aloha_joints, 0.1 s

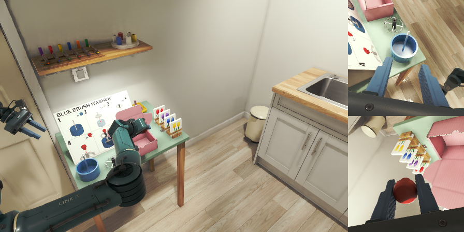R joints 91 29 -102 85 -139 48 -154, 680 -104 278, 80 13 -59, -53 63 -57, 28. L joints -4 55 17 122 -88 78 -34, 401 285 274, 39 -62 -68, -85 -53 0, 41. Torso joints 483. Base. Camera 122 -648 900, 67 46 -58, 56 -83 -1
[-0.061, 0.964, 0.300, 2.132, -1.531, 1.367, -0.599, 0.37, 1.584, 0.507, -1.772, 1.478, -2.432, 0.846, -2.692, 0.26, 0.483, 0.000, 0.000, 0.000]

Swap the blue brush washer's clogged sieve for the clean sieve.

[-0.059, 0.965, 0.297, 2.134, -1.533, 1.367, -0.596, 0.37, 1.583, 0.509, -1.772, 1.478, -2.431, 0.844, -2.693, 0.17, 0.483, -0.011, 0.021, 0.002]
